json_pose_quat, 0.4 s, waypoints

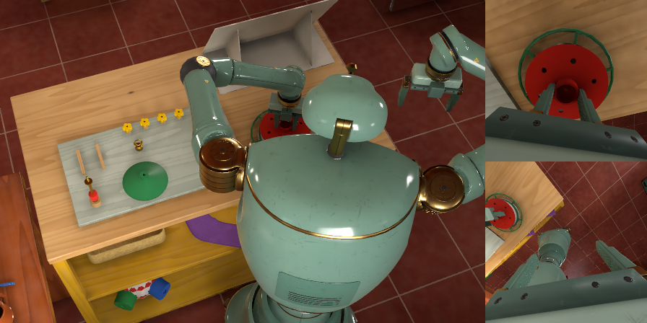R 340 -233 1170, 0 -1 -100, 0 -100 1, 110. L 468 104 843, 0 0 -100, -5 -100 0, 43. Camera -683 128 2393, 54 5 -84, 12 -99 2
{"right": {"position": [0.340, -0.233, 1.170], "rotation": [0.003, 1.000, -0.001, 0.001], "gripper": 0.110}, "left": {"position": [0.468, 0.104, 0.843], "rotation": [0.001, 1.000, -0.025, -0.001], "gripper": 0.043}}

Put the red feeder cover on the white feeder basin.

{"left": {"position": [0.469, 0.104, 0.835], "rotation": [0.000, 1.000, -0.025, 0.000], "gripper": 0.033}}
